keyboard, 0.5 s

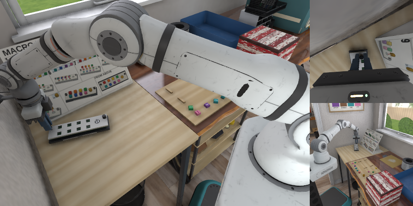R -400 524 440, -1 100 0, -27 0 96, 13. Base. Camera 577, -3 70 72, 100 4 0

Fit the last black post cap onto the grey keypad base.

> f11 x13
